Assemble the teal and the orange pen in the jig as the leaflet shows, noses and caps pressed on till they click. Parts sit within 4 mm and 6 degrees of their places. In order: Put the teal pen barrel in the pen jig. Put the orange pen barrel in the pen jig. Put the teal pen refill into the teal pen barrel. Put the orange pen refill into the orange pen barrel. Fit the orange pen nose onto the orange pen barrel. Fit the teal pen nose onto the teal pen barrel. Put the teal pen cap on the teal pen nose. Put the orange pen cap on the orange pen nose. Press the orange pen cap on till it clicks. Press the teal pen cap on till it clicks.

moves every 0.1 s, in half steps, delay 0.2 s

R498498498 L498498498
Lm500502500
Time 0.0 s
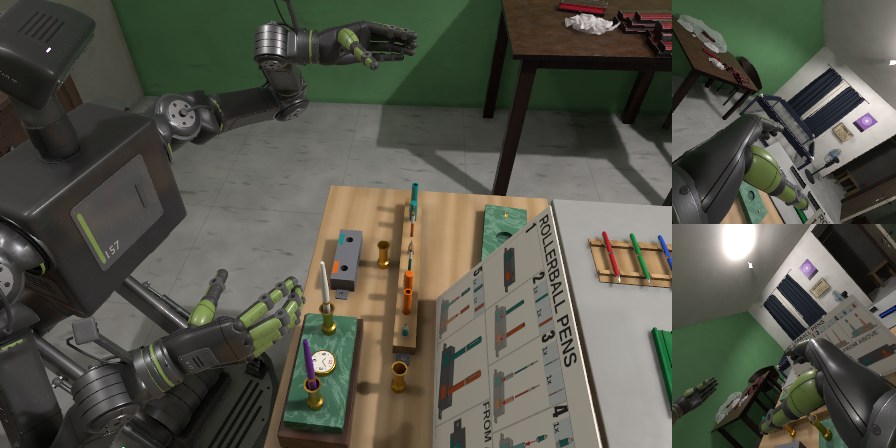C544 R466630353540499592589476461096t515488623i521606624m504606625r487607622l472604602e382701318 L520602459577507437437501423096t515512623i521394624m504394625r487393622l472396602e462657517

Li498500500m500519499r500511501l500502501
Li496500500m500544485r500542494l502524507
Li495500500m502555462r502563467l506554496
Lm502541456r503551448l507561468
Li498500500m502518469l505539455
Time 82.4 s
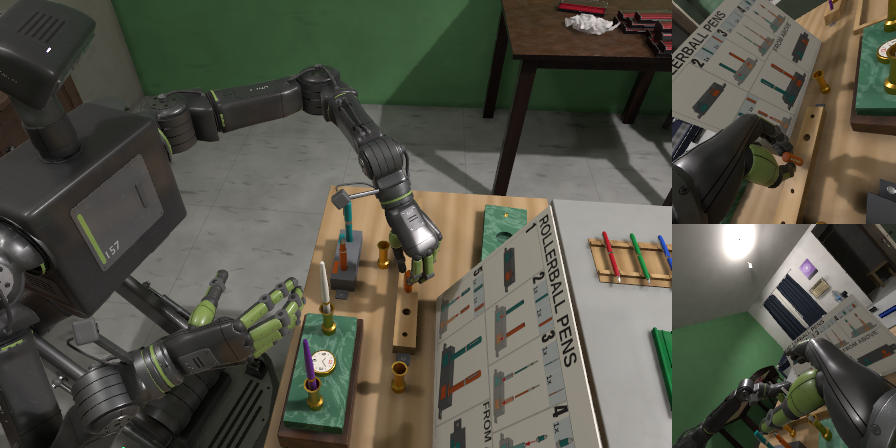C544 R466630353540499592589476461096t515488623i521606624m504606625r487607622l472604602e382701318 L526684400500600500442500581013t515468624i524440626m507439625r490460565l479461560e484638490

Lt500497499i500503499m499501499
L498498502t501493497i499503498m499502498l500500499
Lt501488496i499504498m499505497r500500497l501500497
Lt501487496i499505498
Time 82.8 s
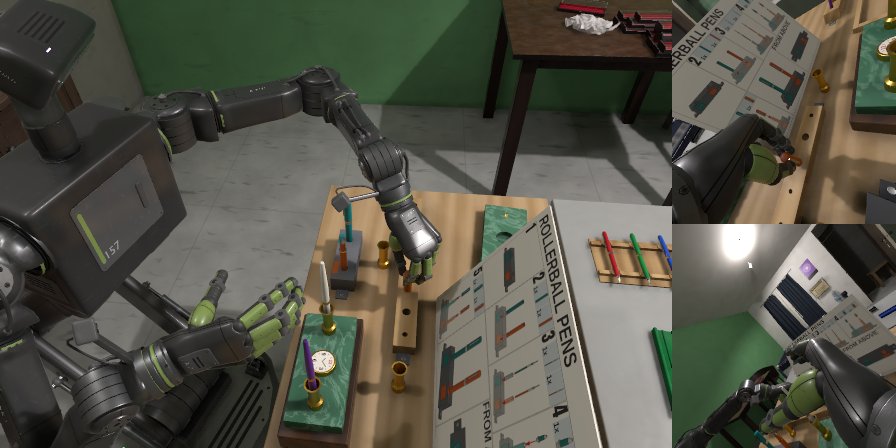C544 R466630353540499592589476461096t515488623i521606624m504606625r487607622l472604602e382701318 L526684399500600500442500581008t515467625i524445626m506441626r490460565l479461560e484638490

Lt501489497m500506498r500500497
L498496500r500500497l501500497
L498488500
L498478500r500500497
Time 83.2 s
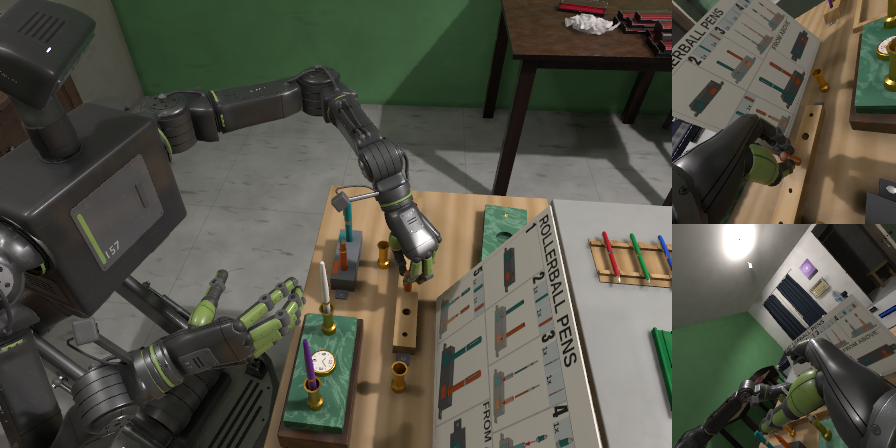C544 R466630353540499592589476461096t515488623i521606624m504606625r487607622l472604602e382701318 L526684400500600500442500581006t515464624i524445625m506441625r490460562l479461557e484638491

L498468500r500499497l500500498
L496460500
L488450505e498474504
L475442510502502500500t500490497r500499498l500499498
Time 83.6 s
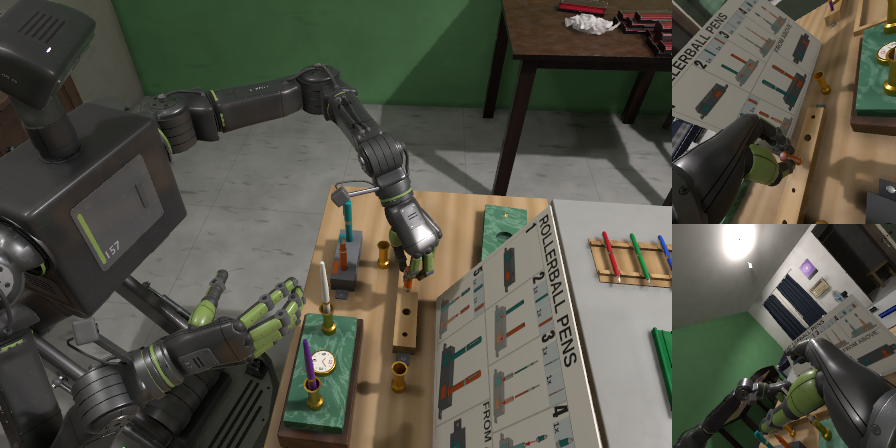C544 R466630353540499592589476461096t515488623i521606624m504606625r487607622l472604602e382701318 L526679400500600499442500581006t515465624i524445625m506441625r490460559l479461554e484636490

L457434519502504500500
L440430526500504500500
L425440533500504500500m500507497r499499499l500499499
L417454536500506502500
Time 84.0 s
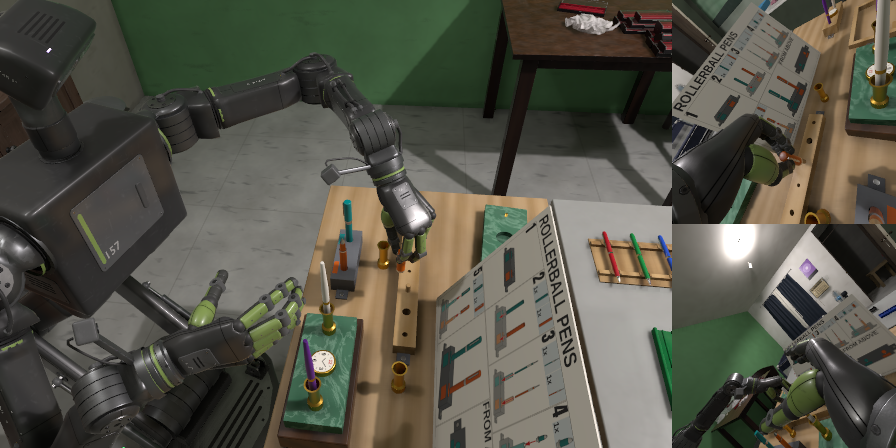C544 R466630353540499592589476461096t515488623i521606624m504606625r487607622l472604602e382701318 L519667402500600500443500582006t515465624i524445625m506441625r491459557l479460552e482630495

L417472536
L423488535500504500500r500498500l500499500
L444498524500504500500
L465502515e487496517
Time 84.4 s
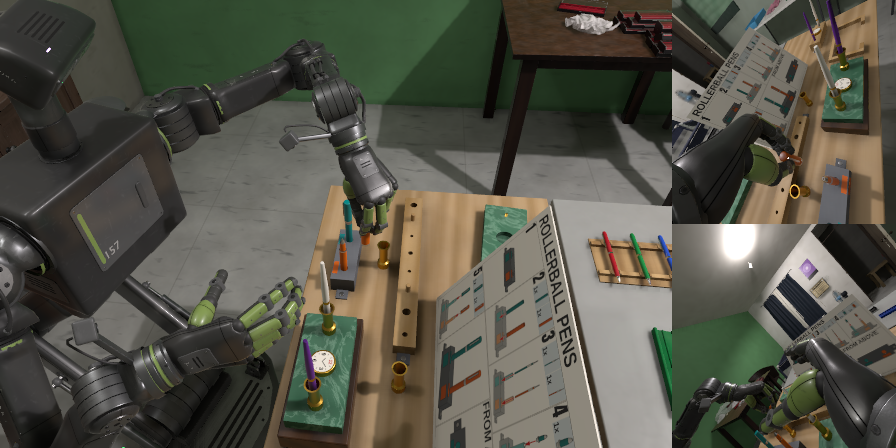C544 R466630353540499592589476461096t515488623i521606624m504606625r487607622l472604602e382701318 L502659410500600500446500584006t515465624i524445625m507441625r490458556l478459551e476629505

L483502507e494494506
hold
hold
L498498498
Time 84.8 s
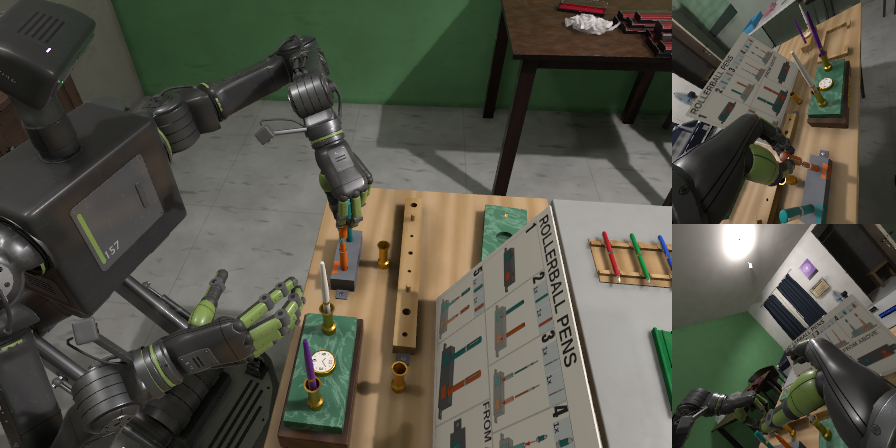C544 R466630353540499592589476461096t515488623i521606624m504606625r487607622l472604602e382701318 L495659413500600500447500585006t515465624i524445625m507441625r490457556l478458551e474628507

L496498500
L494500502502500496500
L492502501503500492500
L494502500
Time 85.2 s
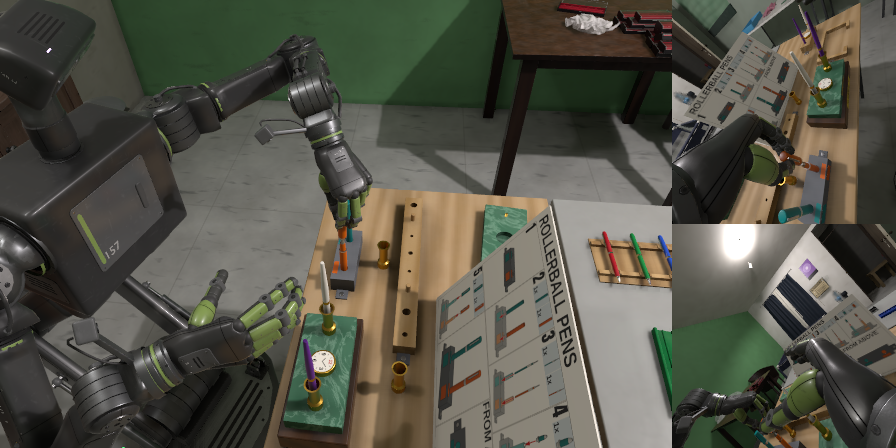C544 R466630353540499592589476461096t515488623i521606624m504606625r487607622l472604602e382701318 L495659413501600500447500585006t515465624i524445625m507441625r490457556l478458551e474628507

L496502500
L498506500
L498508500
L498510500
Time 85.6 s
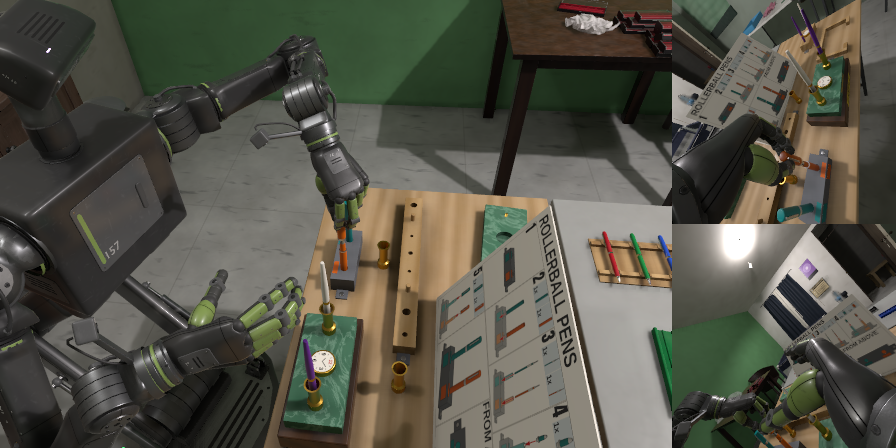C544 R466630353540499592589476461096t515488623i521606624m504606625r487607622l472604602e382701318 L494660413503600501447501585006t515465624i524445625m507441625r490457556l478458551e474628507

L498510500
L498510500
L498510500
L498510500
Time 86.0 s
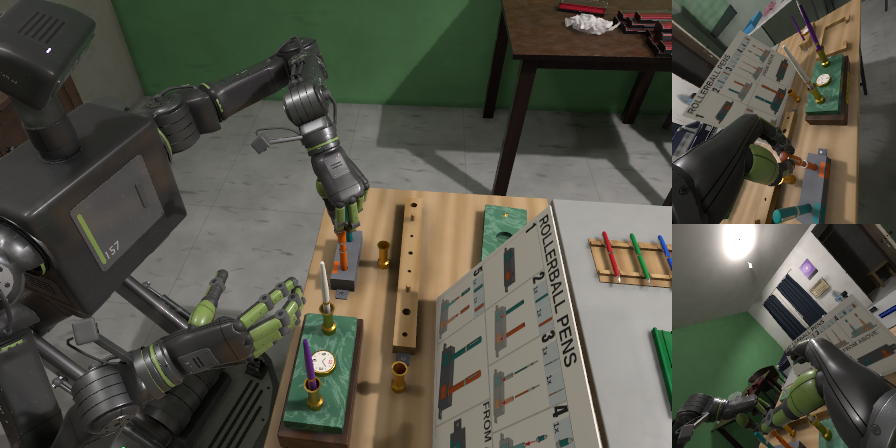C544 R466630353540499592589476461096t515488623i521606624m504606625r487607622l472604602e382701318 L495663413503600501447501585006t515465624i524445625m507441625r490457556l478458551e474629508

L498508500
L498508500
L498510500
L498510500
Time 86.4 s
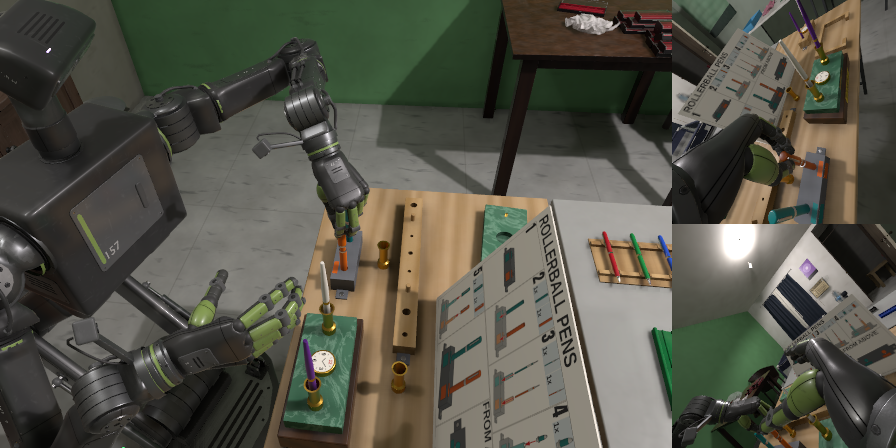C544 R466630353540499592589476461096t515488623i521606624m504606625r487607622l472604602e382701318 L495665413503600501447501585006t515465624i524445625m507441625r490457556l478458551e474630508

L498508500t500491497i499503499m499506497
L498506500t500496499i499501500m500503499
L498504500t500501500i500499500m500499500
Lt500503500i500497500m500497500
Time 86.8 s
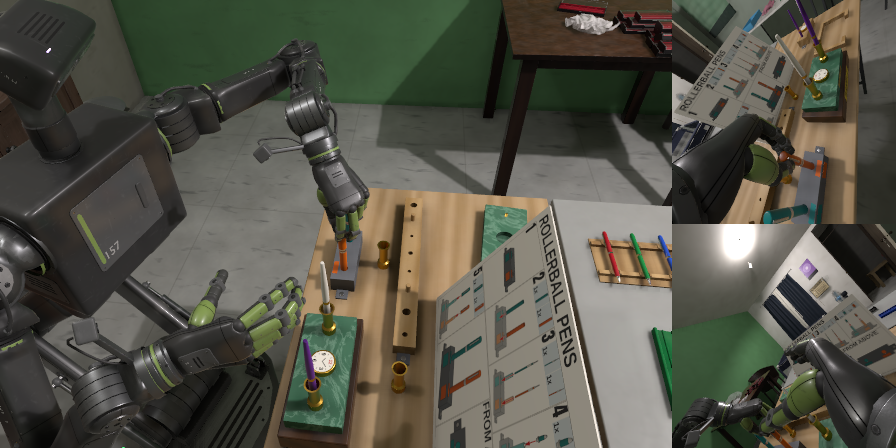C544 R466630353540499592589476461096t515488623i521606624m504606625r487607622l472604602e382701318 L495668413503600501447501585007t515465624i524445625m506441625r490457556l478458551e474631508

Lt500503500i500497500m500496500
hold
Lt500501500i500496500m500499500r500501502l500501501
Lt500502500i500494500m500498500r500502503l501502503
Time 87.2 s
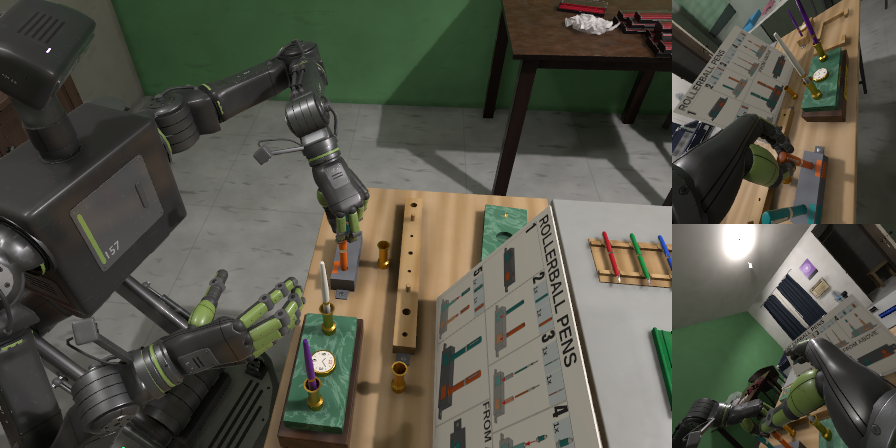C544 R466630353540499592589476461096t515488623i521606624m504606625r487607622l472604602e382701318 L495668413503600501447501585013t515468624i524442625m506437625r490457556l478458551e474631508

L498492500t500505500i500492500m500496500r500502506l501502506
L498482500l500500504
L498474500l500501503
L498470500r500500502l500500502
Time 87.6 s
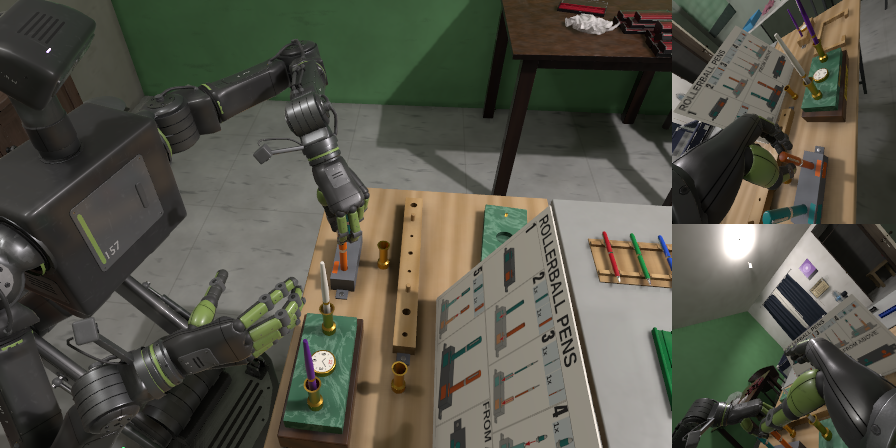C544 R466630353540499592589476461096t515488623i521606624m504606625r487607622l472604602e382701318 L495667413503600501447501585023t515472624i524434625m506434625r490459562l478460556e474631508

L498478500r500500502
L498490500r500500502l501500502
Lr500500502
hold
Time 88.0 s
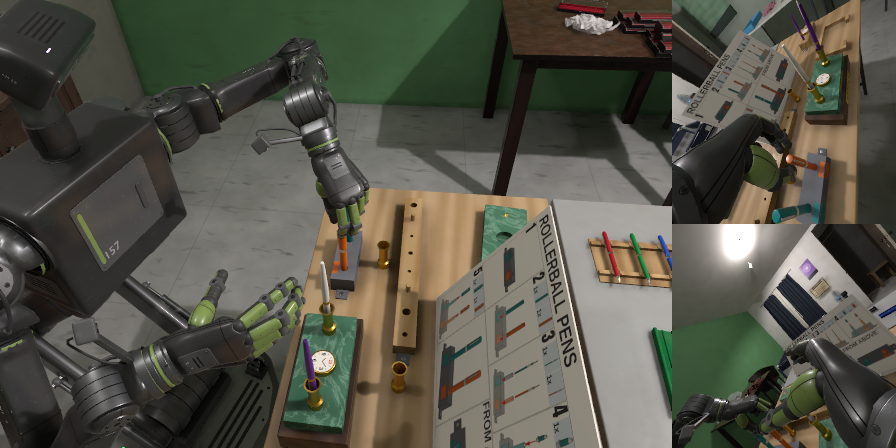C544 R466630353540499592589476461096t515488623i521606624m504606625r487607622l472604602e382701318 L495663413503600501447501585025t515473624i524433625m506433625r490459565l479461559e474630508

Lr500501501l500500501
Lt509496500i501491501m500497501r500501501
Lt535481495i501474500m500482504r500501512l500500502
Lt549462481i503441486m500450500r497484541l498497523
Lt541446465i502436473m499432487r493437552l489467544
Lt511442456i501454473m498441478r493403524l484429532
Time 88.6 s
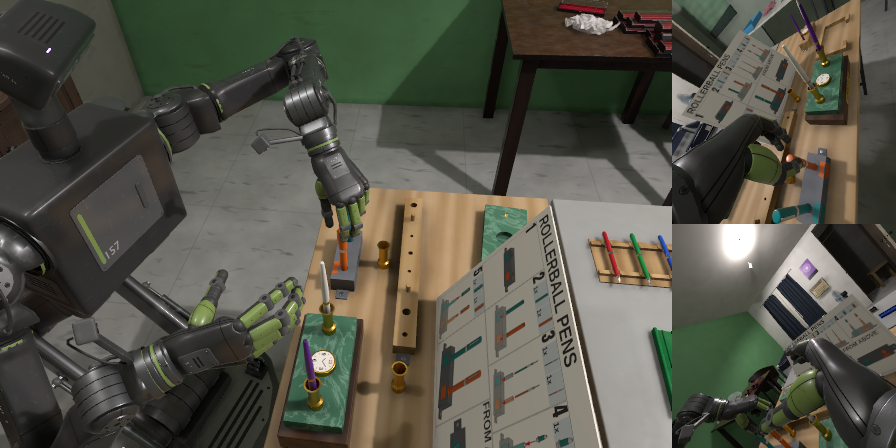C544 R466630353540499592589476461096t515488623i521606624m504606625r487607622l472604602e382701318 L495663413503600501447501585034t548457620i526404625m507412630r490460582l477462566e474630508

Lt492459467r495413490l484426505
Lt487478482i500493493
Lt491493496m499491491
Lt495497500r500496495l498493493
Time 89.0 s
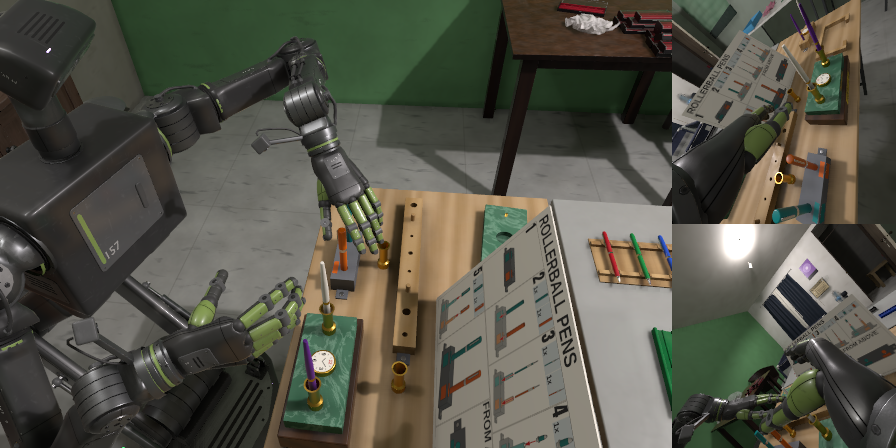C544 R466630353540499592589476461096t515488623i521606624m504606625r487607622l472604602e382701318 L495663413503600501447501585028t560399576i527358598m505353609r482360602l462386593e474630508

L498494500496490494500m500495495
L500492500491480487500l499496497
L506490496487474485500t500500499r500499499
L513490493487472485500t501500499l500498499
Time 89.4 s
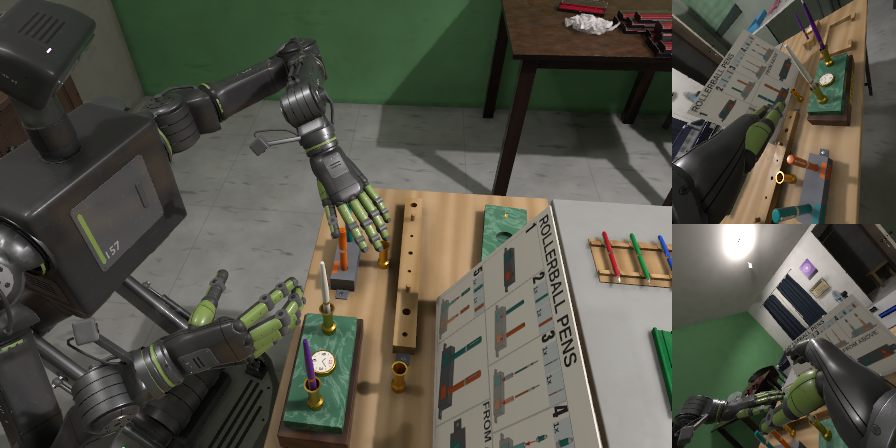C544 R466630353540499592589476461096t515488623i521606624m504606625r487607622l472604602e382701318 L495662413508600498441506580030t555396575i527356597m504346602r482356598l460379587e473630508

L517496489487472485500t500500499
L521506487487474485500e509504487
L523520488487474485500l500499498e509506487
L521530489487472483500e513514483
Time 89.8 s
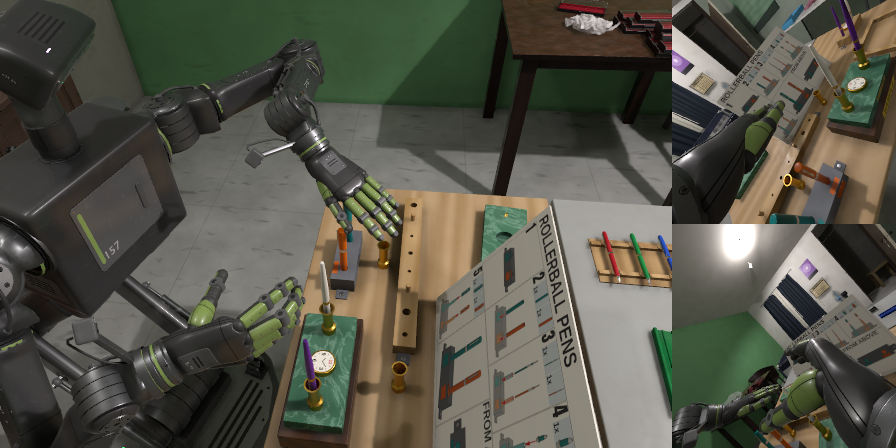C544 R466630353540499592589476461096t515488623i521606624m504606625r487607622l472604602e382700318 L499662411520598492427520565030t555396574i527356597m504346602r482355597l460377585e475630507

L519540489487472483500
L519544487487474485500l500499499
L517550491487474485500
L515544493487472483500l499498498
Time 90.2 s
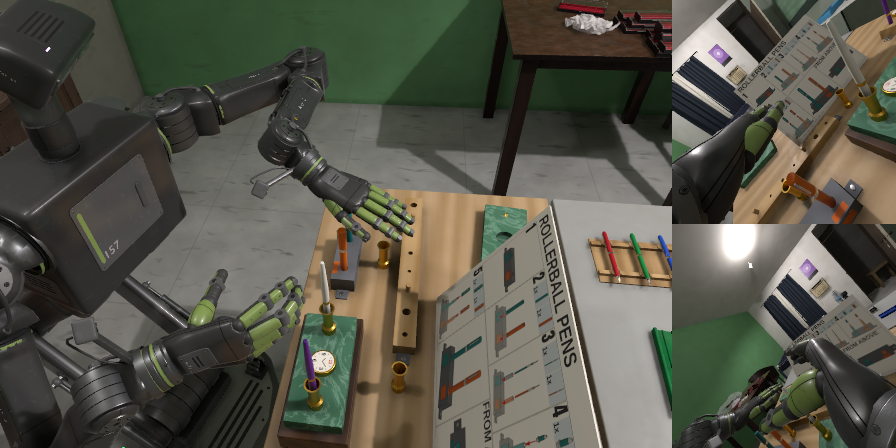C544 R466630353540499592589476461096t515488623i521606624m504606625r487607622l472604602e382700318 L505670408533594488419535547030t555396574i527356597m504346602r482355597l461378587e478635502

L509538493487472483500l499498498
L506530494487474485500
L502520496487474485500
L500512498487474485500l500501500
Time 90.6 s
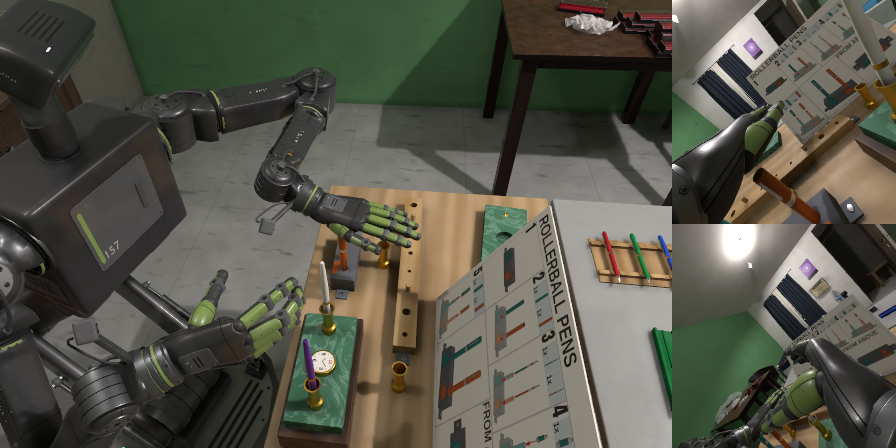C544 R466630353540499592589476461096t515488623i521606624m504606625r487607622l472604602e382700318 L508679407546588487416548526030t555396574i527356597m504346602r482355597l460376584e482644494

L498506498491482489500l500501501
hold
hold
hold
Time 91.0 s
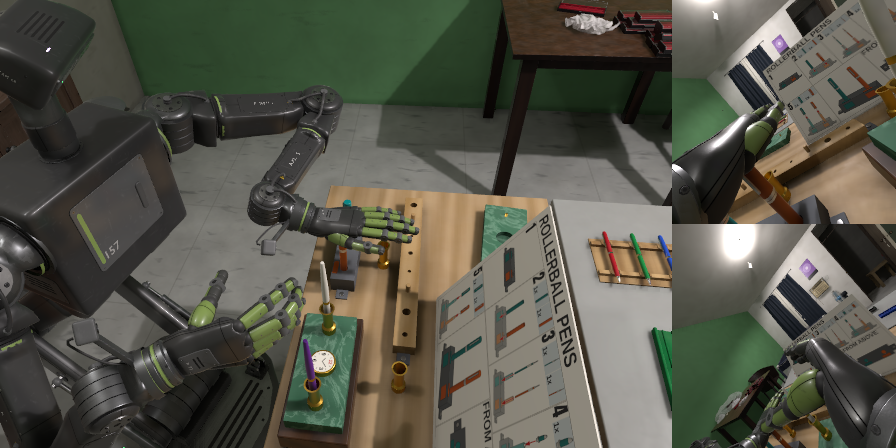C544 R466630353540499592589476461096t515488623i521606624m504606625r487607622l472604602e382700318 L508681406555583488418556511030t555396574i527356597m504346602r482355597l460377585e484649488

hold
L496508500e502496496
L496520500
L500516498
L506510498
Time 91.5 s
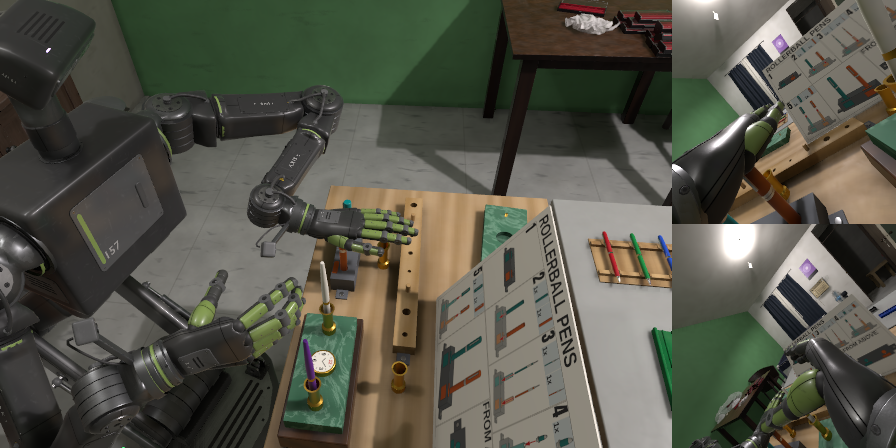C544 R466630353540499592589476461096t515488623i521606624m504606625r487607622l472604602e382701318 L508683406554583488418556512030t555396574i527356597m504346602r482355597l460377585e484649488

L508506499
L506510500
L502518500
L502526502500498498500
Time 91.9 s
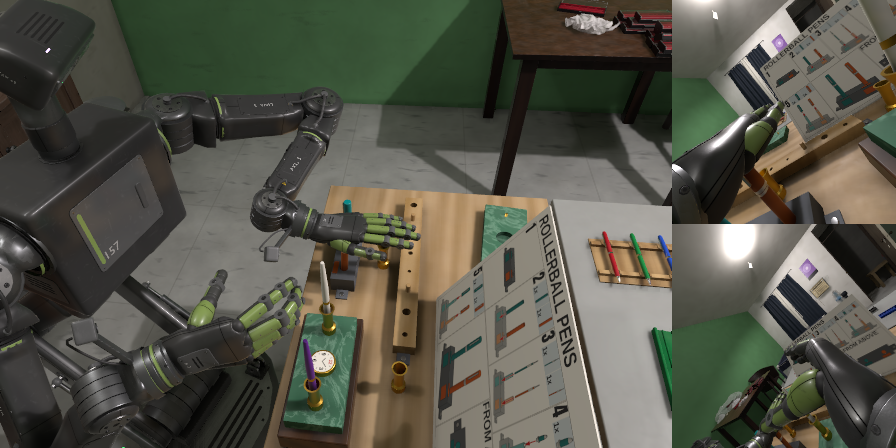C544 R466630353540499592589476461096t515488623i521606624m504606625r487607622l472604602e382701318 L509684406554583488418555512030t555396574i527356597m504346602r482355597l460377585e484650488

L502536502
L502542502
L502542504
hold
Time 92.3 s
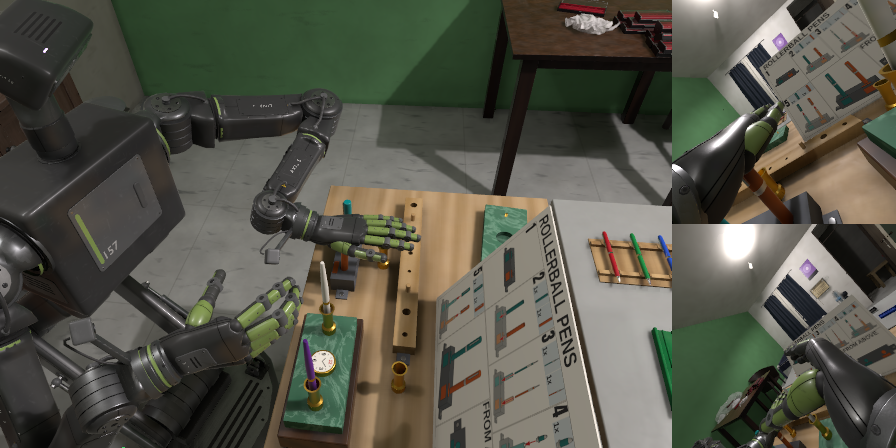C544 R465630353540499592589476461096t515488623i521606624m504606625r487607622l472604602e382701318 L509685405554584489417555511030t555396574i527356597m504346602r482355597l460377585e484651487

hold
hold
L506520504
L504504506
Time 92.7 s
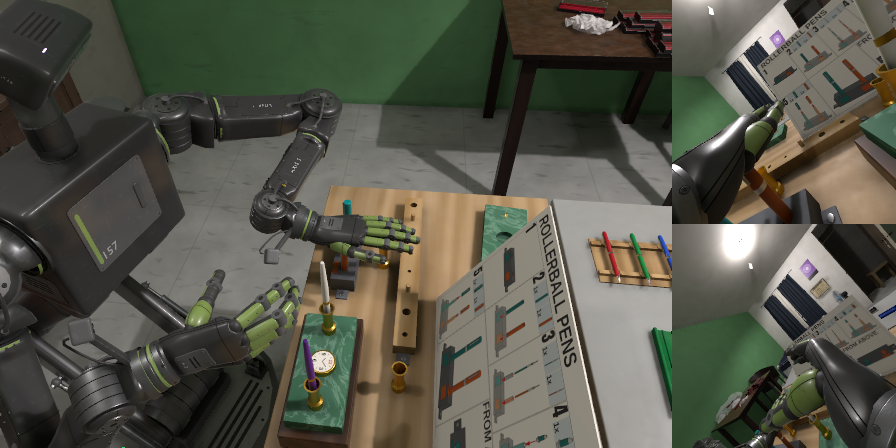C544 R465630353540499592589476461096t515488623i521606624m504606625r487607622l472604602e382701318 L509685405552585490416553512030t555396574i527356597m504346602r482355597l460377585e484650487

L500496504
L492492503
L492486501e502494502
L496480502e502488502
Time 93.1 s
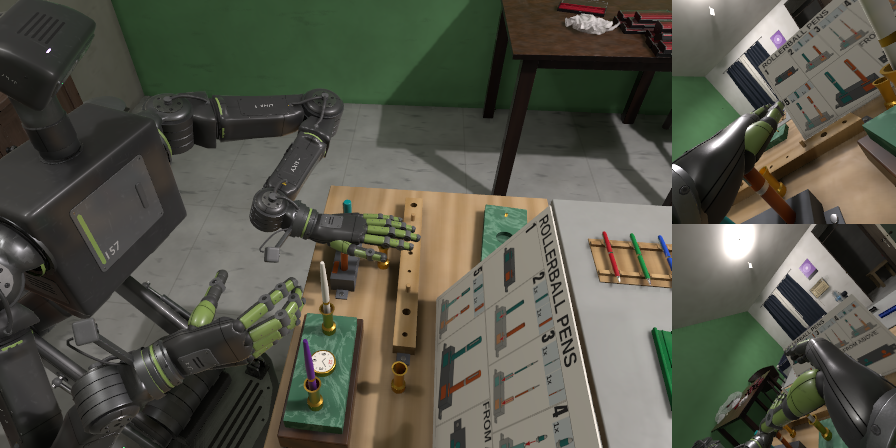C544 R467630353540499592589476461096t515488623i521606624m504606625r487607622l472604602e382701318 L508684406553584490417554511030t555396574i527356597m504346602r482355597l460377585e484651487

L498472500e502488500
L500468504e502482506
L502468524
L506476551
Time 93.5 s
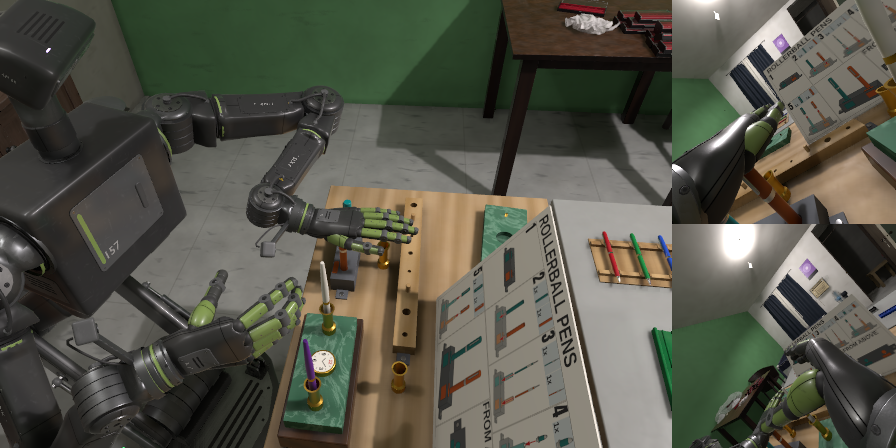C544 R466630353540499592589476461096t515488623i521606624m504606625r487607622l472604602e382700318 L508679406555583489418556511030t555396574i527356597m504346602r482355597l460377585e484648488

L511496573
L512516583
L509524567
L505522540
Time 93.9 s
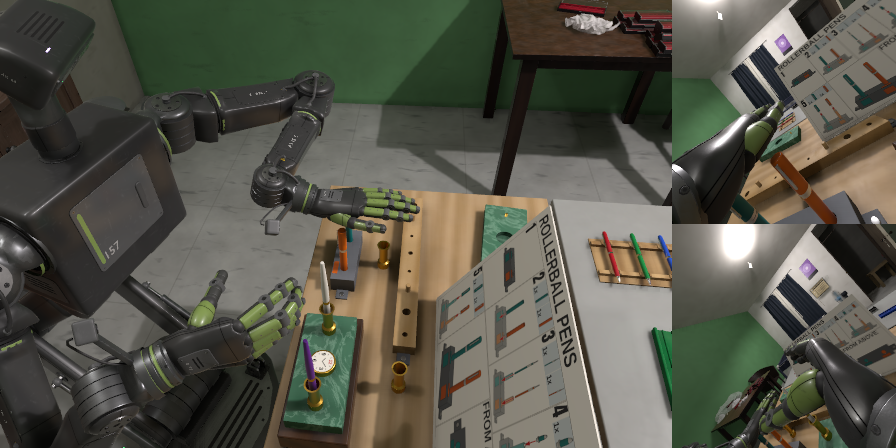C544 R466630353540499592589476461096t515488623i521606624m504606625r487607622l472604602e382700318 L510678420555583489418556511030t555396574i527356597m504346602r482355597l460377585e476645504

L501520516
L500520504
L502514498
L506508498
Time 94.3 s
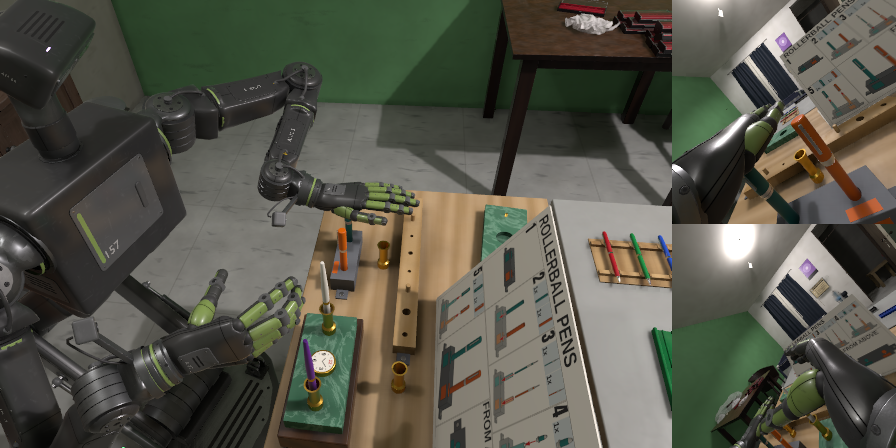C544 R466630353540499592589476461096t515488623i521606624m504606625r487607622l472604602e382700318 L511683426555583489418556511030t555396574i527356597m504346602r482355597l460377585e472646510

L506508498
L506512498
L504518498
L502524500
